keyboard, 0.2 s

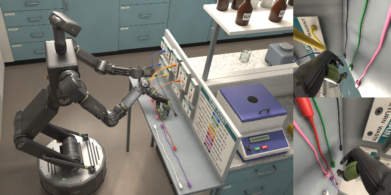R 206 1335 1385, 20 60 -78, 96 5 28, 9, tips 15 30 124, 15 64 126, 6 43 74, -10 41 66, -22 39 59. L 96 1334 1786, -13 60 79, -98 2 -18, 11, tips 15 -28 124, 15 -66 126, 7 -43 74, -10 -40 66, -21 -39 60. Base. Camera 1373, 5 66 75, 100 -7 0

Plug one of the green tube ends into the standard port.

L> d2
